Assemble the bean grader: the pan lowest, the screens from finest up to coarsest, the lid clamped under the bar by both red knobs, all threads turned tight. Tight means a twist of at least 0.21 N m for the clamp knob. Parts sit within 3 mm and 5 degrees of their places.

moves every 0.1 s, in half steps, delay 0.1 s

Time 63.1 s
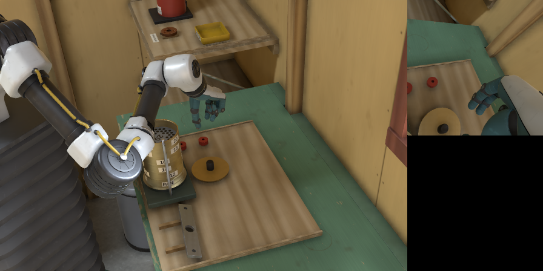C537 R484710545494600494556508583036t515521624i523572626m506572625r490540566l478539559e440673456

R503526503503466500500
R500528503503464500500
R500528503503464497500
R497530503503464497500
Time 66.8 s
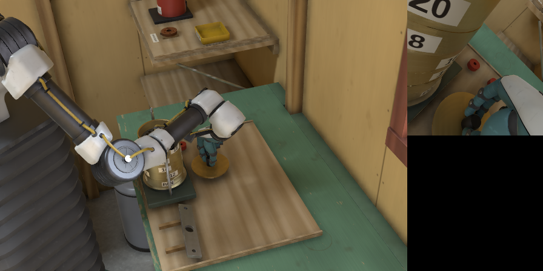C537 R485741545500600500457500590014t515530624i524558625m507561625r490540560l479540555e439683473

R515432505500524500500
R519438507501530501500
R521440508500534500500r500501498l500501498
R521440508500534500500
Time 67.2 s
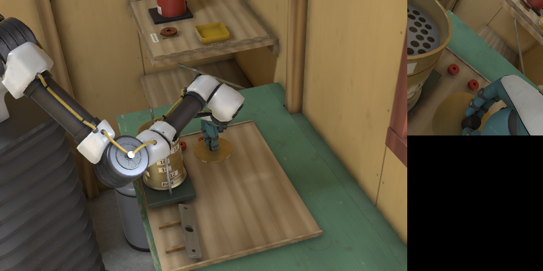C537 R489729546500600500473500596014t515530624i524559625m507561625r490541558l478541553e442678468

R521438508500534500500
R519438507500534500500r499501499l500500499
R519440507500534500500
R519440507500534500500
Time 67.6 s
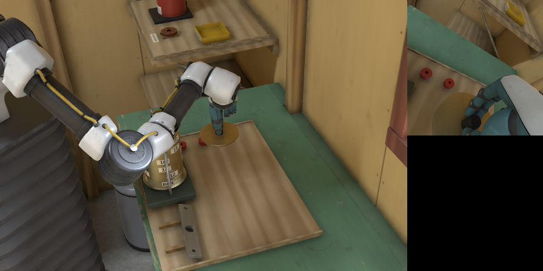C537 R494716547500600500499500600014t515530624i524559626m507561625r490542556l478542551e445671462

R521440508500532500500
R521438508500532500500
R519444507500532500500
R517450507500528500500
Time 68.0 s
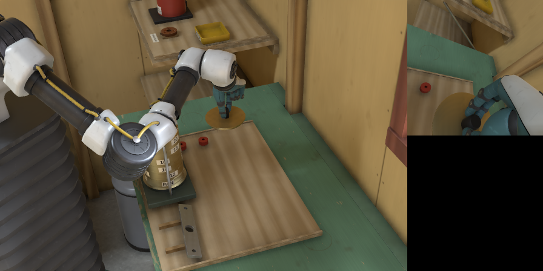C537 R499703549499600500524500597014t515530624i524559626m507561625r489543556l478542551e449666461

R511460506499520499500
R507472505499514499500
R503486503
R499494501500502500500
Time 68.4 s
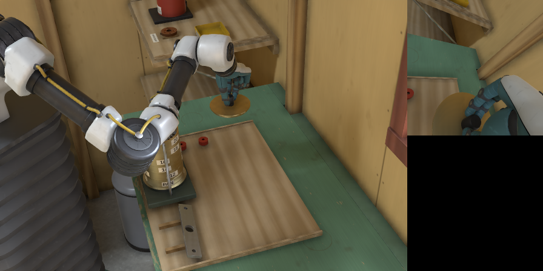C537 R502695550500600500540500592014t515530624i524559626m507561625r489543556l478542551e450665462

hold
hold
R499496501 B499501500
B493505500
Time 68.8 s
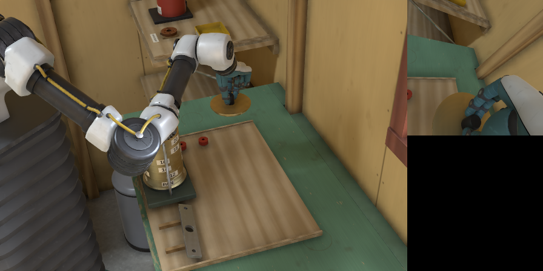C537 R502695550500600500540500591014t515530624i524559626m507561625r489543556l478542551e450665462

B482512500
B470519499
B461525499
B456528499
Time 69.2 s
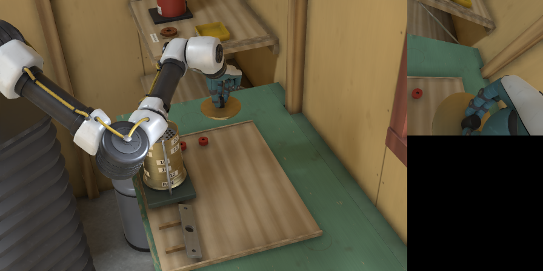C537 R493695547499600500540501591014t515530624i524559626m507561625r489543556l478542551e442664459

B457527499
B463524499
B472518499
B484510499
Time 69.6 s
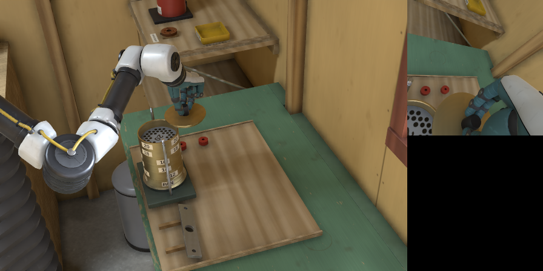C537 R470694537500600500541500591014t515530624i524559626m507561625r489543556l478542551e422665452

hold
hold
hold
hold
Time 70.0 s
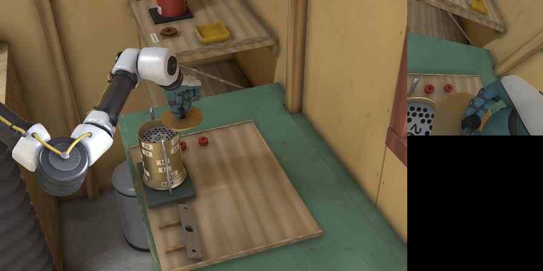C537 R470696537499600500541500591014t515530624i524559626m507561625r489543556l478542551e417666451

hold
hold
hold
hold
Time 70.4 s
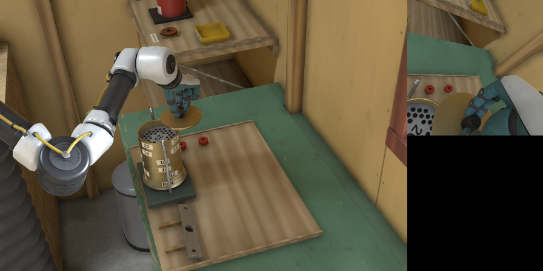C537 R469695537500600500541500591014t515530624i524559626m507561625r489543556l478542551e417665450

hold
hold
R487498501500504500500
R472498499500508500500
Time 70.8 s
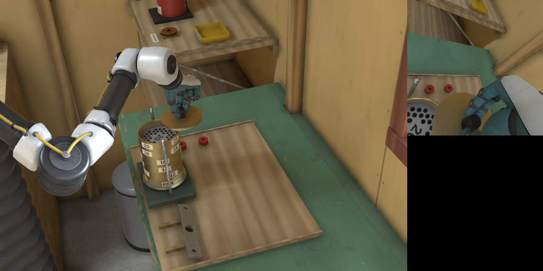C537 R469695537500600500542500591014t515530624i524559626m507561625r489543556l478542551e417664449

R456500496500512500500
R446502494500516500500
R441504494500518500500
R446504497500516500500
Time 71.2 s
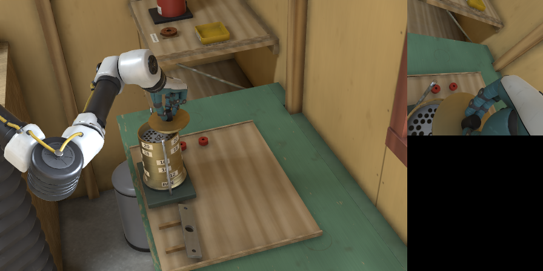C537 R460696536500600500551500586014t515530624i524559626m507561625r489543556l478542551e416660443

R465512500500510500500
R483518502
R493512504t502515496m499493498
hold
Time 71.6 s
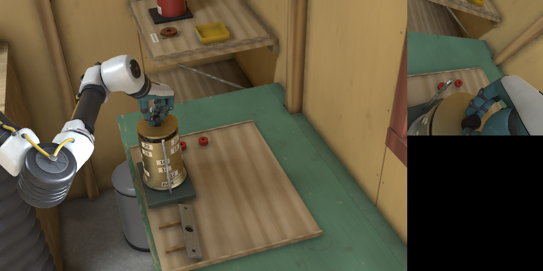C537 R453699535500600500556500583014t515530624i524559626m507561625r489543556l478542551e413661439

hold
hold
R500504503500502497500
R500508503
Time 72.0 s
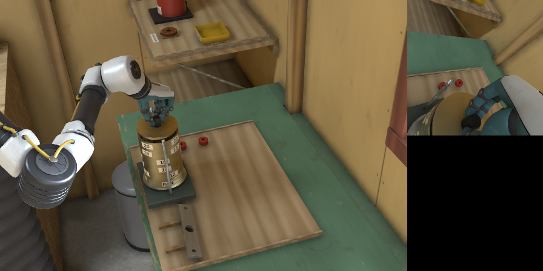C537 R453699535500600500556500583014t515531624i524559626m506561626r489543556l478542551e412662439

R498512504
R498512504
R498510504
R499506501
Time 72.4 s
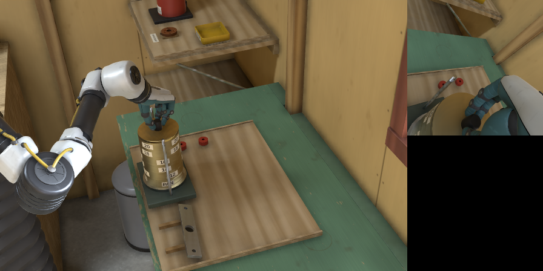C537 R453703535501600500557499582014t516531624i524559626m506561626r489543556l478542551e409667441

R499502501
hold
hold
R498500504t500507498i499496499m500496498
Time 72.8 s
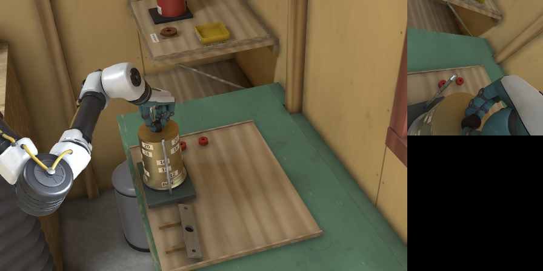C537 R453703535501600500557499582014t516531624i524559626m506561626r489543556l478542551e409669441

Rt500499500i500499500m500499500
R499498501t500498500i500502500m500502500
R499490501t500499500i500501500m500501500
R499474501t500498500i500503500m500503500
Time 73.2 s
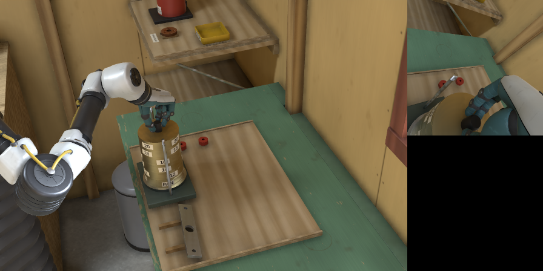C537 R453703535501600500557499582018t515528624i524560626m506562626r489543556l478542551e408669441

R498456504t500496500i500506500m500506500
R498436504499506501500t500485500i500517500m500516500r500498503l500499501
R498426504497516506500t500489500r500498506l501498505
R506436500495526507500i500510499m500509499r500499504l501499504
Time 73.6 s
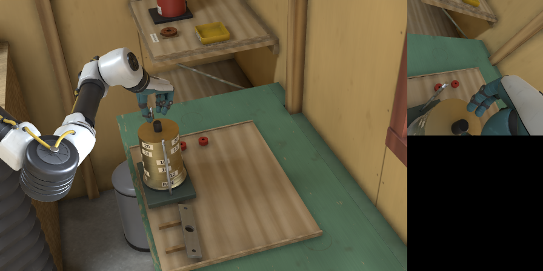C537 R453693535500600500559500580038t515520625i524572626m506573626r490541558l478541552e415656438

R513458494495532510500r500500503l501499506
R525492486494532511500r500500502
R538522474492532510500l501499504
R544542468494532511500r500500502l500500502
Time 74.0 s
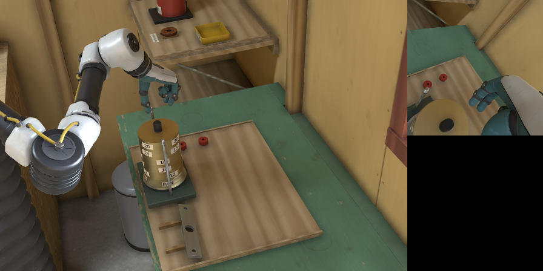C537 R458687532492600497576508564047t515516624i524578625m506578625r490541562l478539558e418656442

R546548464494534511500r500500502l500500501
R546548464492534510500r500500502
R547546466494534508500r500500502
R547548466494534508500
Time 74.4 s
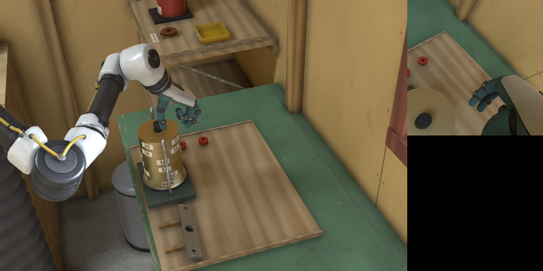C537 R468698524482598495589518542047t515516624i524578625m506578625r490541565l478539559e415664446

R543550461492532510500
R534558451494528508500
R523566439494524505500
R507568430496516504500
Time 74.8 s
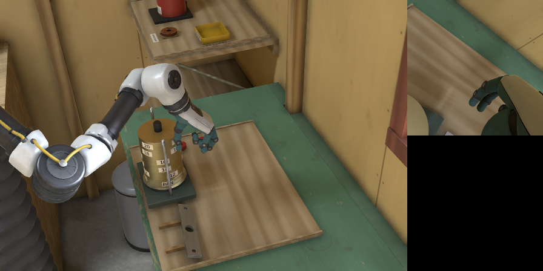C537 R477711514474597496595526520047t515516624i524578625m506578625r490541566l478539559e413670450

R491566427
R481566425500502500500
R477564427
R478562431
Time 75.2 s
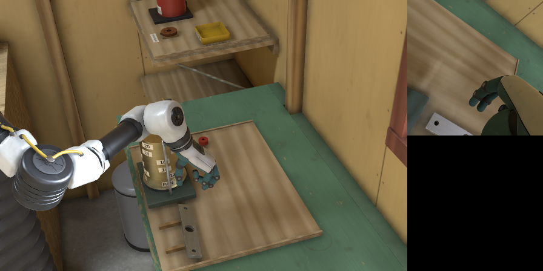C537 R475726497473596496595528514047t515516624i524578625m506578625r490541566l478539559e412660437

R481558440
R487548458
R493536477
R496518493
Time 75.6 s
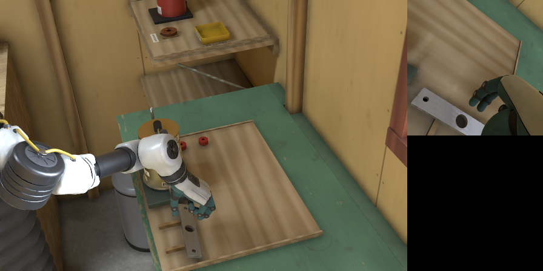C537 R472739486473596496595528514047t515516624i524578625m506578625r490541566l478539559e410652430

R497502500
R499496501499500499500
hold
hold
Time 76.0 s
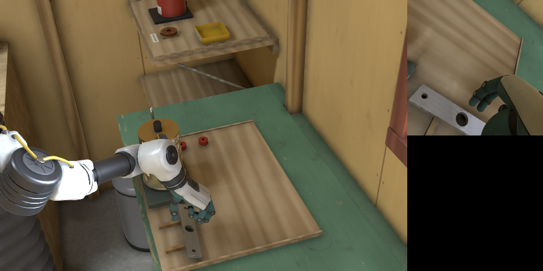C537 R472741485473596496595527514047t515516624i524578625m506578625r490541566l478539559e408655430

R501516501
R503534500t500505500i500496500m500495500
R499542501
R497536503t500505500i500496500m500495500
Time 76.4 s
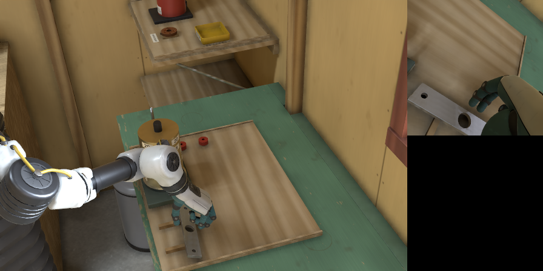C537 R472746485473596496595527514043t515518624i524576625m506576625r490541566l478539559e404663432

R497522503t500504500i500496500m500495500
R497506503t500504500i500496500m500495500
R497500503t500504500i500496500m500501500
Rt500499500i500496500
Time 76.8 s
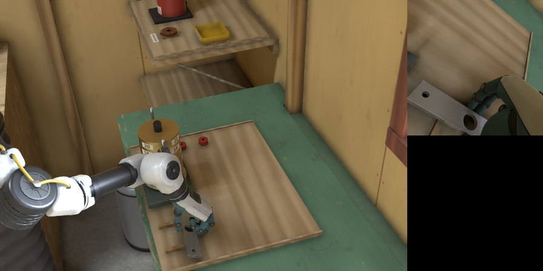C537 R472750485473596496595527514034t515522625i524571625m506571625r490541566l478539559e401670435

Rt500503499i499500500m500498499
Rt500509498i499497499m500494499r500500498l501500498
Rt501516497i499494499m500491498r500500497
Rt501516496i499493498l501500497
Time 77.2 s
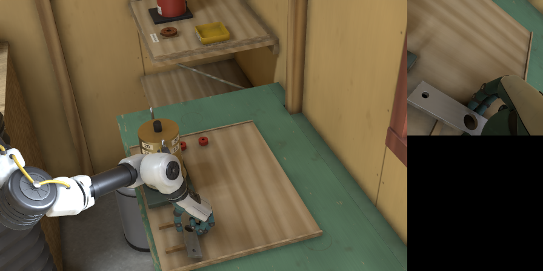C537 R472750485473596496595527514032t515523624i523571625m506571625r490541565l479539558e401671435

R499494501i499493499m500492498r500500497
R499486501m500491498r500500497l501500498
R500470500i500492499l501500498
R501452504501498499500t501514497r500500497l500500498
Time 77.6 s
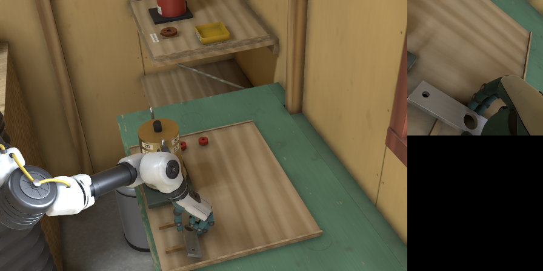C537 R472749485473596496595527514031t515524624i523571625m506571626r490540561l479539556e401670434

R507432520502498496500
R515416538500498494500r500501497l500500498
R523414552500496492500
R526414562502496490500
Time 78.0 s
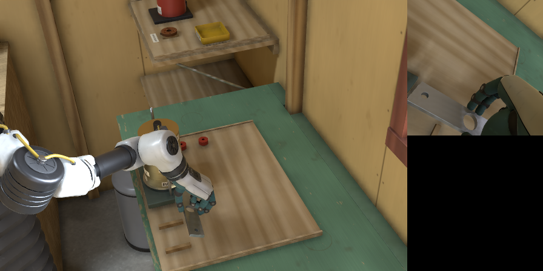C537 R475734490477597496596523516031t515524624i524570626m507570626r490541558l479539553e409655431

R529416565503496489500r500501498l500501499
R529416565503494489500
R526416565502494487500
R519416566501496489500t502515496m499492497r500501499l500501499
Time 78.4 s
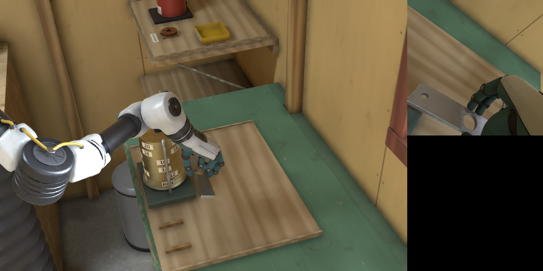C537 R482714506487599498597513521031t515524624i524570626m507570626r490542556l478540552e414658438

R499420565
R477422567500500500500
R450430564500502506500
R429444559498502507500
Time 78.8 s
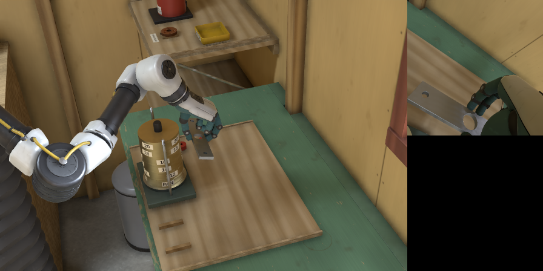C537 R480699519488599498597512521031t516524624i524570626m506570625r490542556l478541551e414668449

R415462555500498497500
R411478553502494487500
R415492547504492480500
R427502539504492478500
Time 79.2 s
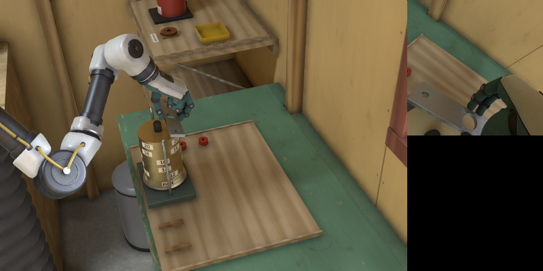C537 R462692530493600499597507523031t516524624i524570626m506570625r490542556l478541551e408682464

R451514523502494482500
R471520513502496490500
R488514505
hold
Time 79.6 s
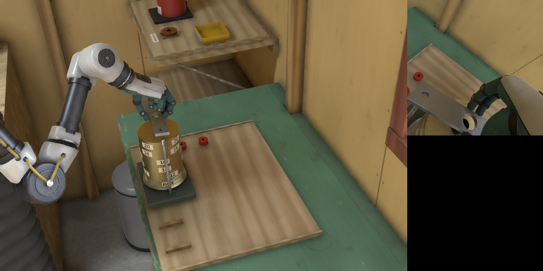C537 R453696535504600501596496527031t516524624i524570626m506570625r490542556l478541551e391696474

hold
hold
Rt500515497i499493498l500501500
hold
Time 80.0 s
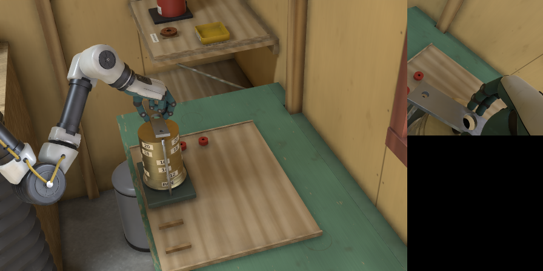C537 R453696534504600501596496527031t516524624i524570626m506570625r490542556l478541551e391696474

R497496503
hold
hold
R497500500506500495500
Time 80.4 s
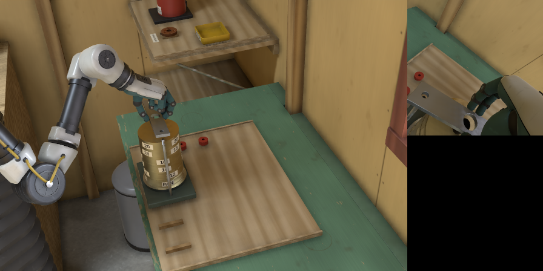C537 R453696535504600501596496527031t515523624i524569625m506570625r490543556l478542551e391696474

R497504500512502489500
R497506500509502492500
R497504500
R499506501
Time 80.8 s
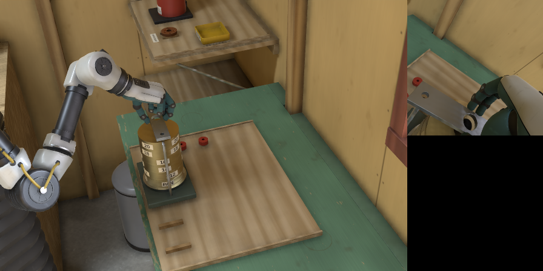C537 R453698534509599507596490526031t515523624i524569625m506570625r490543556l478542551e388696469

R498508504
R497510503
R499512501
R499514501
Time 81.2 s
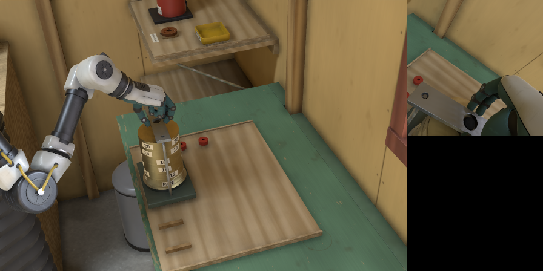C537 R453700534509599507596490526031t515523624i524569625m506570625r490543556l478542551e387697469

R496516501
R496514501
R499512501
hold
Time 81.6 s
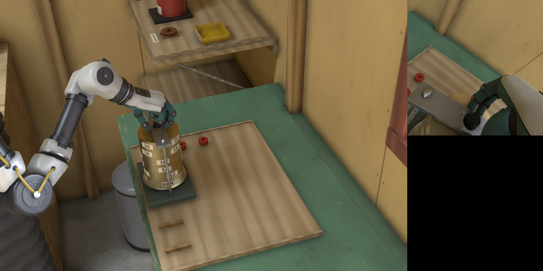C537 R453704534509599507596490526031t515523624i524569625m506570625r490543556l478542551e384698468

R499502501
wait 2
Rt500511498i499495499m500494498
R499500501t500504499i500498499m500498499
R499498501t500499500i500501500m500501500
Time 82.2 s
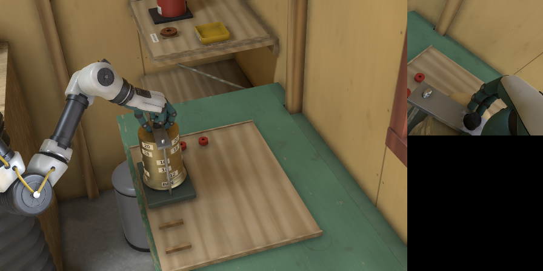C537 R453704534509599507596490526031t515523624i524570625m506570625r490543556l478542551e385698468

R499492501
R497474503t500497500i500503500m500503500
R497454503t500496500i500504500m500504500
R502438509500504500500r500500503l501498502
